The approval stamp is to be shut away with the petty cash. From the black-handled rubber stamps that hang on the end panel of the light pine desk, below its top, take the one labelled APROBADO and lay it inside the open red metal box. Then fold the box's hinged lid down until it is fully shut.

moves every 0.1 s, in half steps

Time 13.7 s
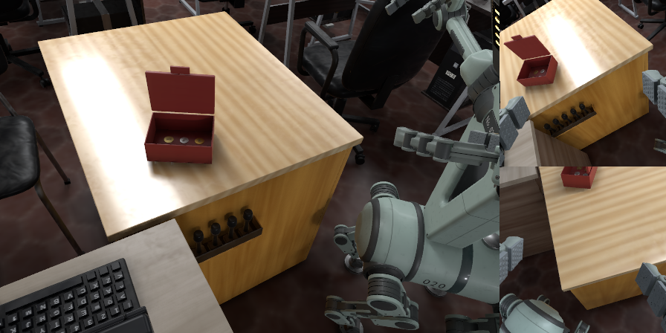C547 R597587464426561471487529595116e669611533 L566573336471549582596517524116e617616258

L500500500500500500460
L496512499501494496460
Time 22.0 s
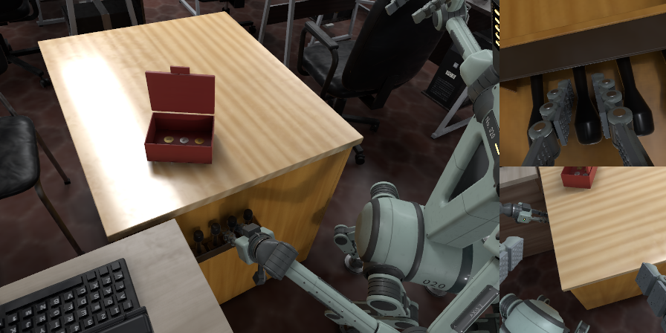C547 R597587464426561471487529595116e669611533 L504702379460563567414500449017e602687301

hold
hold
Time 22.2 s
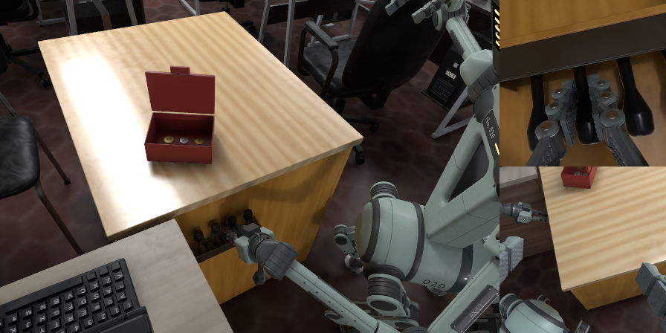C547 R597587464426561471487529595116e669611533 L504702379460563567414500449014e602687301

hold
hold
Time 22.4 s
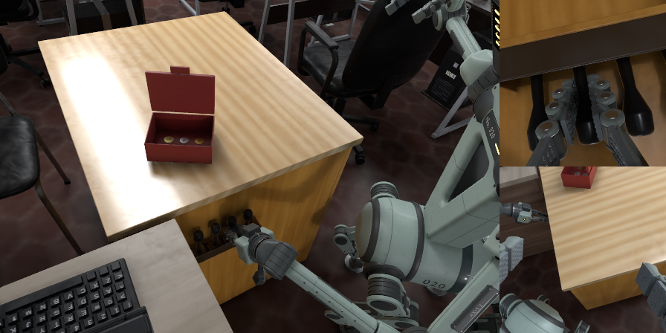C547 R597587464426561471487529595116e669611533 L504702379460563567414500449013e602687301

hold
hold
L498478499
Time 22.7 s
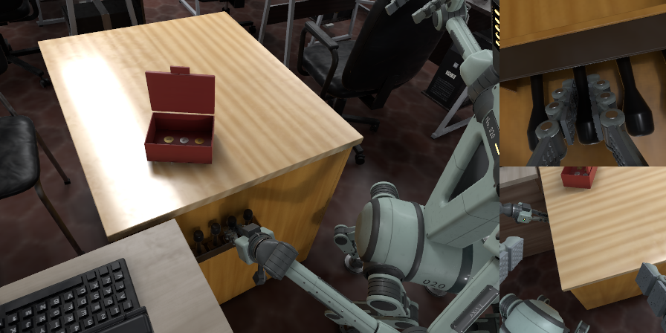C547 R597587464426561471487529595116e669611533 L504702379460563567414500449013e602687301

L498456499
L501448498
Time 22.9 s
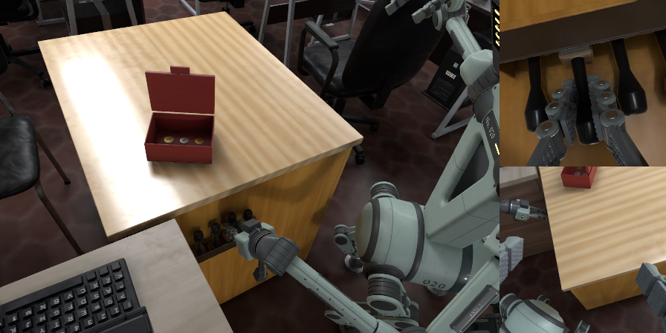C547 R597587464426561471487529595116e669611533 L504696379460563567414500449013e600686301

L503458499
L500476500
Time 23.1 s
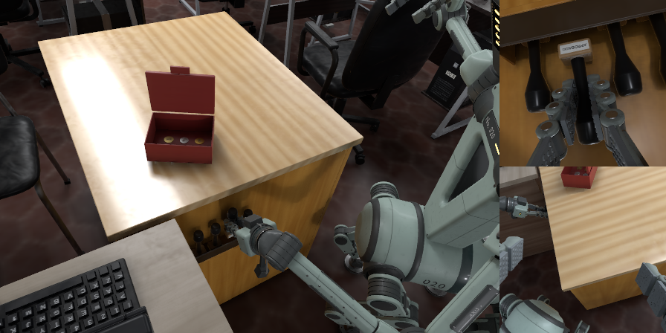C547 R597587464426561471487529595116e669611533 L504692379460563567414500449013e599684300

L499492502
hold
L500500500
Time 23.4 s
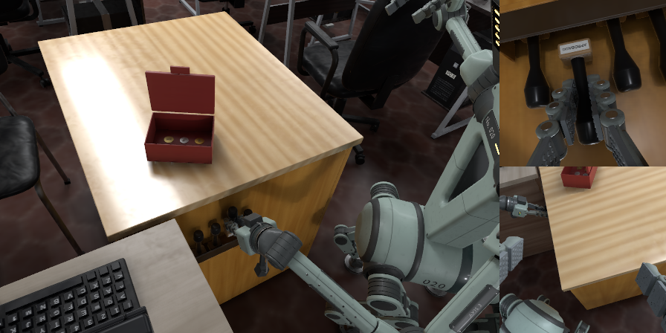C547 R597587464426561471487529595116e669611533 L504692379460563567414500449013e599684300

L501498496498502499500
L509492486491506501500
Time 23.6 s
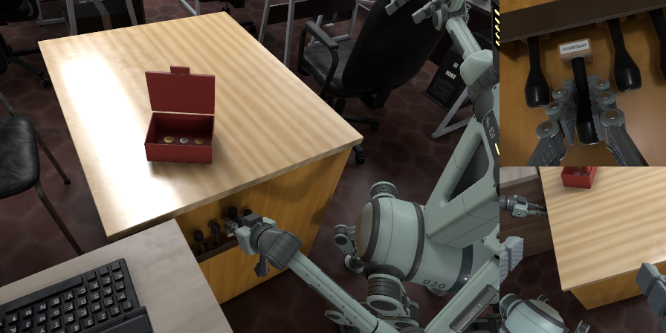C547 R597587464426561471487529595116e669611533 L504692379461563567414500450013e598684300

L517484477485512501500
L522474470478520502500
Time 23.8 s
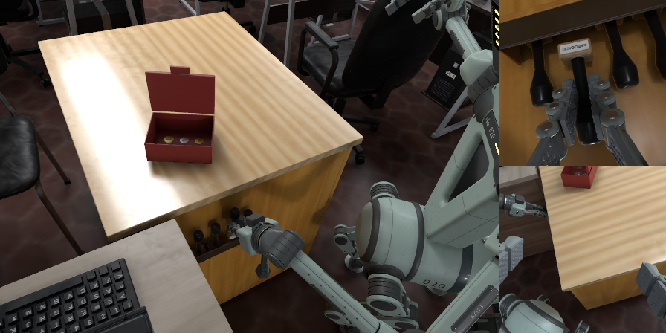C547 R597586464426561471487529595116e669611533 L506690376463566565412497453013e597681298

L527470467473524503500
L526468469473526503500
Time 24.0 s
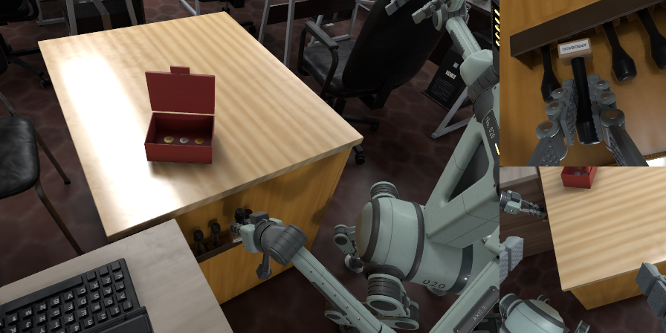C547 R597587464426561471487529595116e669611533 L509687373468572561408491462013e595677294

L522466474474528505500
L518466479476528508500
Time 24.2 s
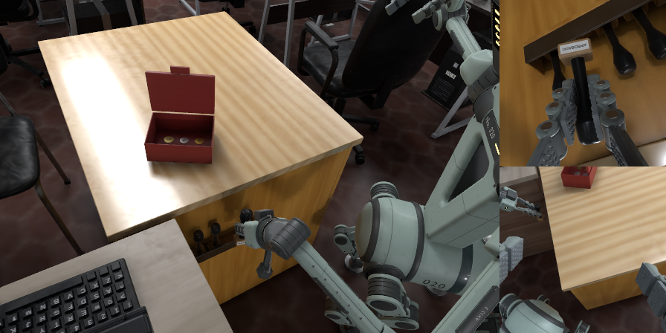C547 R597587464426561471487529595116e669611533 L511683370472577557405486473013e592672292

L514464484478528509500
L510462491478528509500
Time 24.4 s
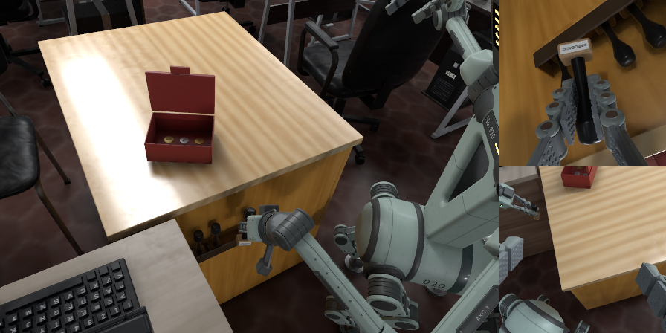C547 R597587464426561471487529595116e669611533 L513679368475581553403480484013e590669291

L504460495479528511500
L498460499480528514500
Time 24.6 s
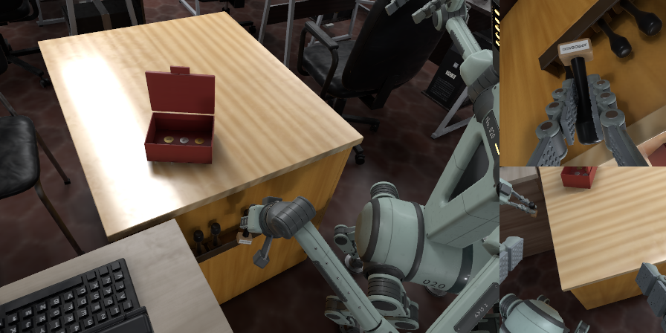C547 R597587464426561472487529595116e669611533 L514675367477585548403475497013e586665291

L493458502479528516500
L489456507481526516500
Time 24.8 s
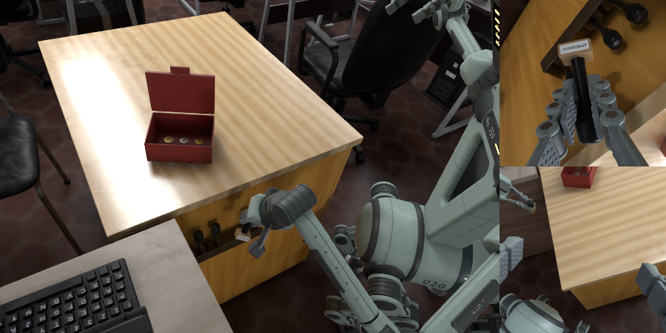C547 R597587464426561472487528595116e669611533 L513670367477587544405470509013e582661293

L486454510481526516500
L482454513480526518500
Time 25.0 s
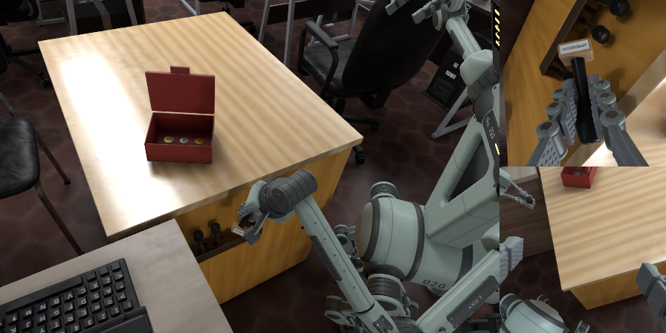C547 R597587464426561472487528595116e669611533 L512667368476588541408466518013e578658295

L477454515482526519500
L475454516482526521500
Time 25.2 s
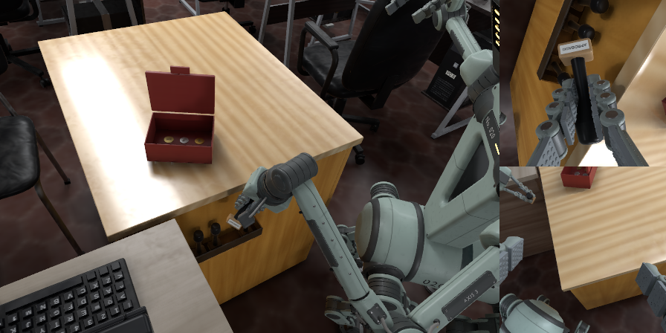C547 R597587464426561472487528595116e669611533 L509660370473589536414461533013e574654298

L473454520482524521500
L470454523482524521500
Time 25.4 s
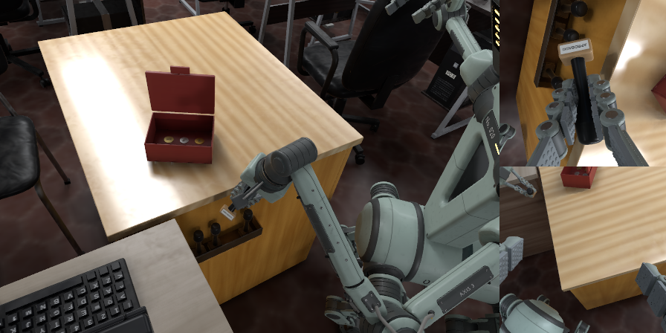C547 R597587464426561472487528595116e669611533 L506655372469590532421457544013e571650301

L469456525482526521500
L467456526482524521500
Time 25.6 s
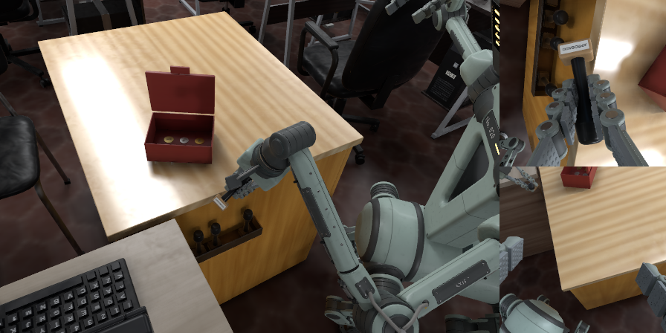C547 R597587464426561472487528595116e669611533 L503650375465589529429455554013e567646304

L465458530482524521500
L464460534480524520500
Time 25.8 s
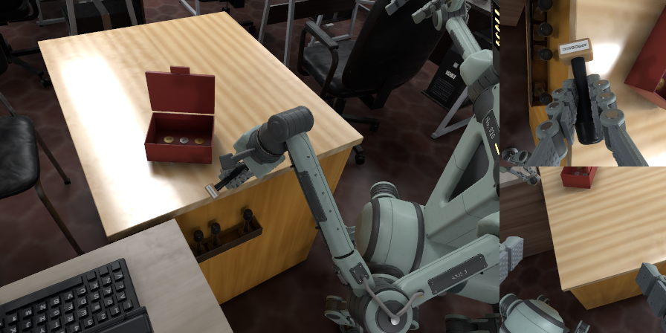C547 R597587464426561472487528595116e669611533 L499646378461589526438454564013e564642308

L463462535480524520500
L459464540480524520500
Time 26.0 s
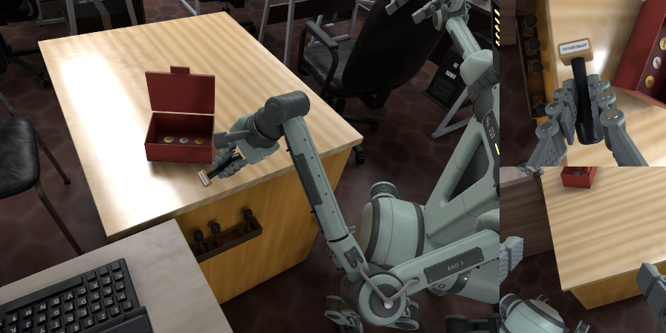C547 R597587464426561472487528595116e669611533 L495641382457588522448456573013e561638313

L459468542480524518500
L457474546480526518500
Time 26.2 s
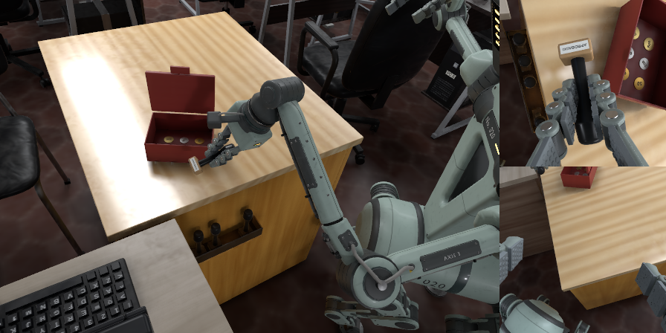C547 R597587464426561472487528595116e669611533 L490638387453586519458459581013e559634318

L458478550478526518500
L456482554478524518500
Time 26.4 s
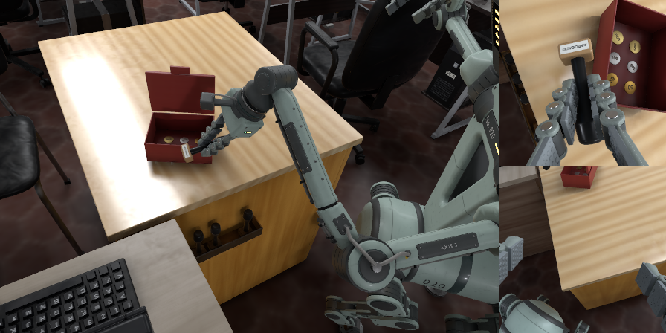C547 R597587464426561472487528595116e669611533 L485635392450585517469464588013e557630323

L456488554478526518500
L456494554477526515500
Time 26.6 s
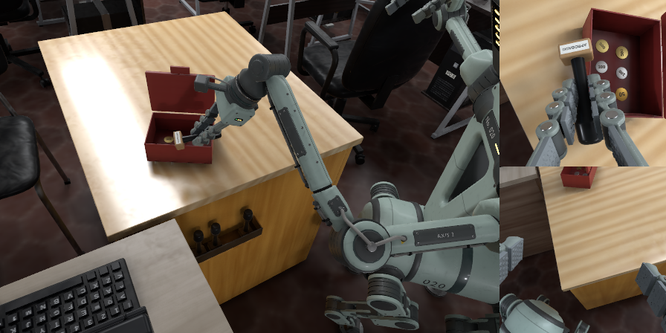C547 R597587464426561472487528595116e669611533 L482634397447583515477468592013e556627329

L458500555478526513500
L463506554478528513500
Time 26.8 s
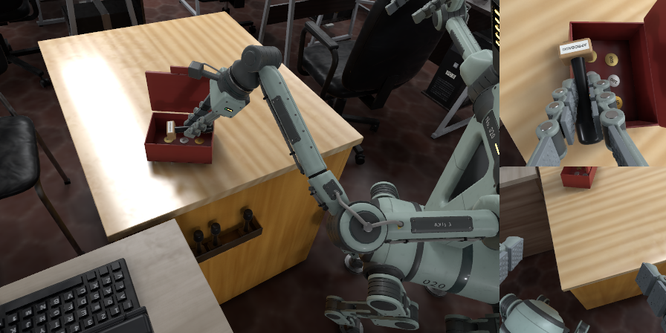C547 R597587464426561472487528595116e669611533 L476634404444582513490478597013e555624336

L465512549478528513500
L471516543481526512500
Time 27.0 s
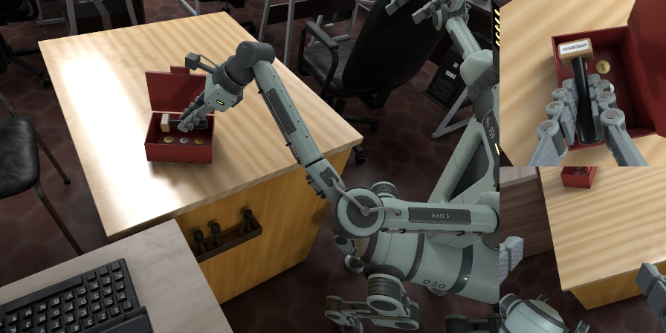C547 R597587464426561472487528595116e669611533 L472635410441580512502487599013e554622341

L479520535481524510500
L485520522485522507500
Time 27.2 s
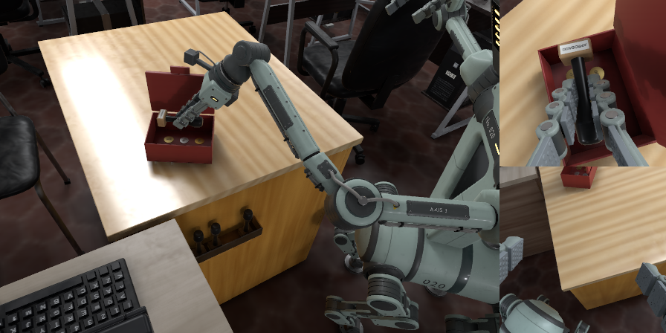C547 R597587464426561472487528595116e669611533 L470636413440579511509492599013e554622344

L493518512490516505500
L497512503495508502500
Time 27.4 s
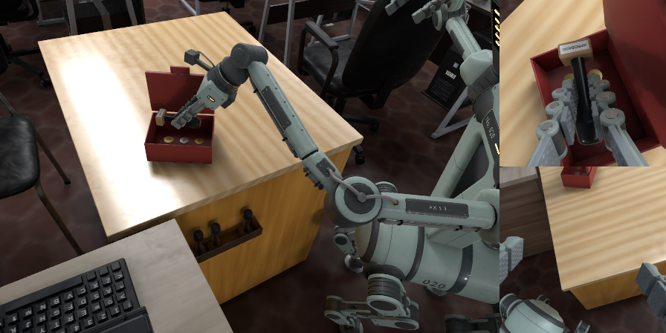C547 R597587464426561472487529595116e669611533 L469639415439578512518499598013e554622345

hold
L500500500
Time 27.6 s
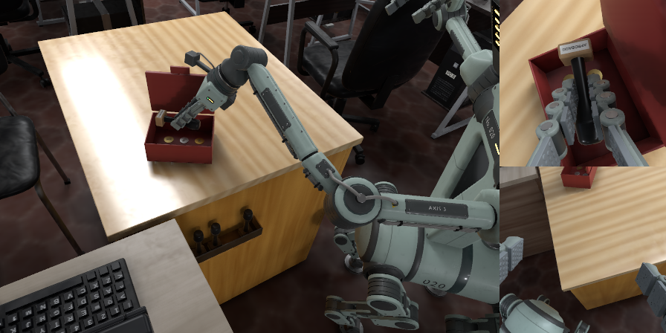C547 R597587464426561471487529595116e669611533 L468639415439578512519500598013e554622345

hold
L500504500
L502528501
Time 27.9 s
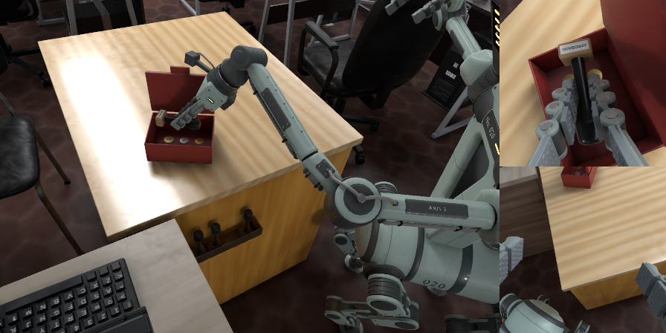C547 R597587464426561471487529595116e669611533 L468640415439578512519500598013e554622345

L503552499
L503558499
